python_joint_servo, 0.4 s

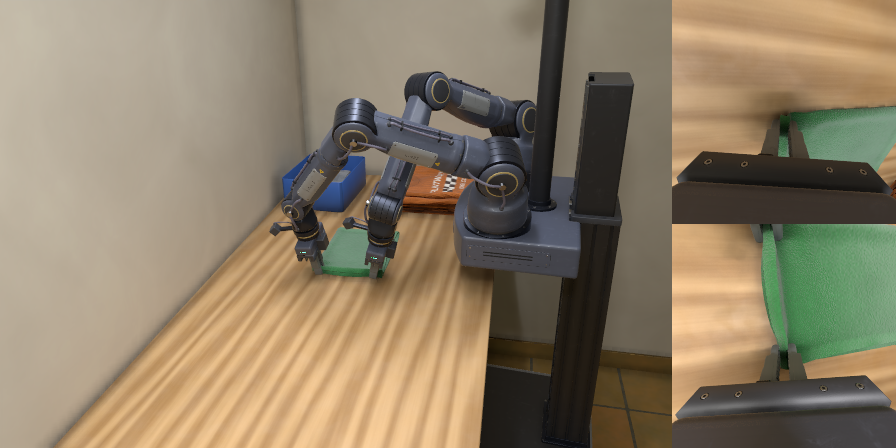R joints -55 83 -1 77 -40 49 82, 370 169 17, 22 -24 -94, 6 -96 26, 11. L joints 15 63 9 81 -20 43 9, 523 184 17, -9 -26 -96, 5 -96 26, 11. Torso joints 574. Base. Camera -51 1522 809, 33 -85 -41, -94 -34 -5
right.servo_j([-0.955, 1.453, -0.017, 1.344, -0.704, 0.851, 1.431])
right.gripper.move(0.011)
left.servo_j([0.255, 1.095, 0.157, 1.408, -0.357, 0.748, 0.156])
left.gripper.move(0.011)
torso.move(0.574)
base.move(0.000, 0.000, 0.000)

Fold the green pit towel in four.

right.servo_j([-0.953, 1.438, -0.017, 1.358, -0.702, 0.853, 1.428])
right.gripper.move(0.006)
left.servo_j([0.247, 1.083, 0.159, 1.420, -0.354, 0.749, 0.163])
left.gripper.move(0.006)
